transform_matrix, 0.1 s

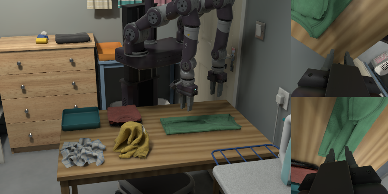R 348 -106 101, -1 0 -100, 100 6 -1, 34. L 324 152 101, 0 0 -100, -100 -6 0, 34. Base. Camera 1400 -1242 792, -71 59 -38, 64 77 -1
right matrix: -0.060 0.998 -0.006 0.348 0.998 0.060 0.003 -0.106 0.003 -0.006 -1.000 0.101; gripper: 0.034
left matrix: 0.056 -0.998 -0.004 0.324 -0.998 -0.056 0.004 0.152 -0.004 0.004 -1.000 0.101; gripper: 0.034
base: 0.000 0.000 0.000

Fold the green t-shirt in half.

right matrix: -0.155 0.988 -0.007 0.352 0.988 0.155 0.002 -0.124 0.003 -0.007 -1.000 0.100
left matrix: 0.142 -0.990 -0.005 0.320 -0.990 -0.142 0.003 0.130 -0.004 0.005 -1.000 0.101
